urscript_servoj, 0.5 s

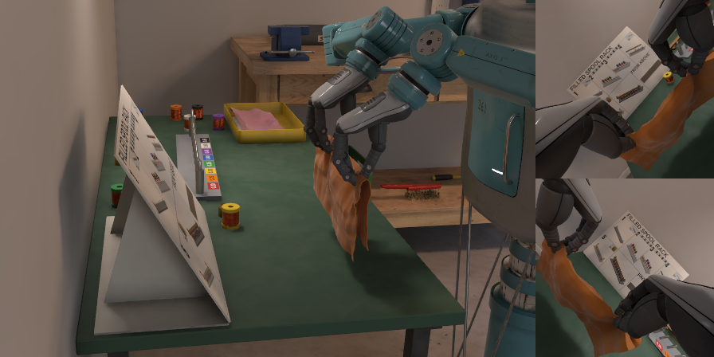R joints 94 4 -77 100 47 -99 79, 502 67 184, 0 0 -100, 99 13 0, 0, tips 15 39 123, 22 52 125, 4 53 124. L joints 101 63 -83 126 63 -75 58, 502 231 184, 0 0 -100, -99 15 0, 0, tips 15 -40 124, 22 -53 125, 5 -52 125. Torso joints 232. Base. Camera 833 1183 535, -18 -92 -34, -98 18 3
servoj([1.6342, 0.0725, -1.3414, 1.7417, 0.8208, -1.7232, 1.3771]) # right
rq_move(255) # right
set_thumb([0.015, 0.039, 0.123]) # right
set_index([0.022, 0.052, 0.125]) # right
set_middle([0.004, 0.053, 0.124]) # right
servoj([1.7570, 1.0988, -1.4485, 2.2060, 1.0957, -1.3012, 1.0124]) # left
rq_move(255) # left
set_thumb([0.015, -0.040, 0.124]) # left
set_index([0.022, -0.053, 0.125]) # left
set_middle([0.005, -0.052, 0.125]) # left
set_torso([0.232])
set_base([0.000, 0.000, 0.0000])

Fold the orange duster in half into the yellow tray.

servoj([1.6335, 0.0747, -1.3408, 1.7437, 0.8209, -1.7223, 1.3771]) # right
set_thumb([0.016, 0.046, 0.121]) # right
set_index([0.020, 0.046, 0.123]) # right
set_middle([0.004, 0.053, 0.123]) # right
servoj([1.7576, 1.0964, -1.4488, 2.2058, 1.0950, -1.3034, 1.0137]) # left
rq_move(254) # left
set_thumb([0.016, -0.046, 0.121]) # left
set_index([0.020, -0.046, 0.123]) # left
set_middle([0.005, -0.050, 0.123]) # left
set_base([-0.017, -0.123, -0.0016])
